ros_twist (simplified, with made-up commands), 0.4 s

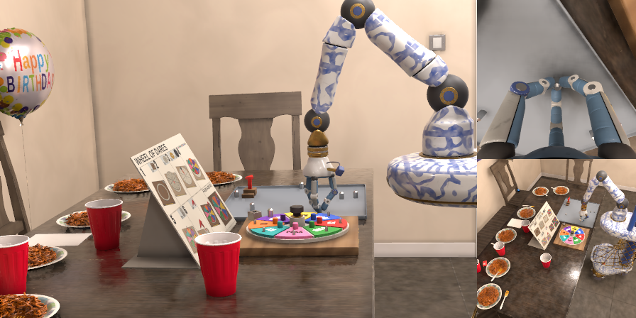R 424 -7 785, 1 0 -100, 96 27 1, 9, tips 0 -11 146, 11 7 146, -11 6 146. Base. Camera 304 2194 1292, 16 -97 -16, -99 -15 -5

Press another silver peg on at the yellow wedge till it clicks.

twist: {linear: {x: -0.001, y: -0.001, z: 0.018}, angular: {x: 0.00, y: 0.00, z: 0.00}}
gripper: {position: 0.000}
thumb: {thumb_x: 0.000, thumb_y: 0.000, thumb_z: 0.000}
index: {index_x: 0.000, index_y: 0.000, index_z: 0.000}
middle: {middle_x: 0.000, middle_y: 0.000, middle_z: 0.000}
cmd_vel: {linear: {x: 0.000, y: 0.000}, angular: {z: 0.000}}
